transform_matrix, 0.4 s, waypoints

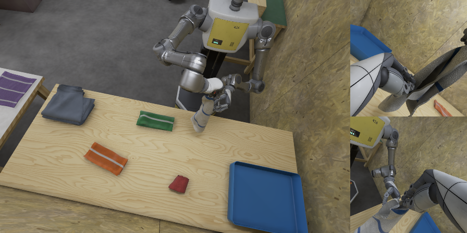R 654 -81 465, -5 25 -97, -52 82 24, 0, tips 17 44 135, 26 55 136, 6 56 135, -11 51 131. L 625 -30 289, 51 -82 -27, -85 -53 0, 0, tips 18 -46 133, 26 -56 136, 6 -54 135, -11 -55 131. Base. Camera 1136 -251 1150, -43 0 -90, -15 99 8
right matrix: -0.850 -0.524 -0.048 0.654 -0.518 0.817 0.254 -0.081 -0.093 0.241 -0.966 0.465; gripper: 0.000; thumb: 0.017 0.044 0.135; index: 0.026 0.055 0.136; middle: 0.006 0.056 0.135; ring: -0.011 0.051 0.131
left matrix: 0.142 -0.850 0.507 0.625 -0.235 -0.527 -0.817 -0.030 0.962 -0.003 -0.275 0.289; gripper: 0.000; thumb: 0.018 -0.046 0.133; index: 0.026 -0.056 0.136; middle: 0.006 -0.054 0.135; ring: -0.011 -0.055 0.131
base: 0.000 0.000 0.000

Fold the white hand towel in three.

right matrix: -0.844 -0.533 -0.050 0.654 -0.527 0.811 0.255 -0.080 -0.095 0.241 -0.966 0.465; thumb: 0.024 0.088 0.107; index: 0.017 0.027 0.121; middle: 0.005 0.043 0.128; ring: -0.011 0.052 0.132
left matrix: 0.141 -0.844 0.518 0.624 -0.229 -0.537 -0.812 -0.029 0.963 -0.004 -0.269 0.290; thumb: 0.018 -0.048 0.133; index: 0.025 -0.054 0.136; middle: 0.006 -0.055 0.135
base: -0.001 0.000 -0.001
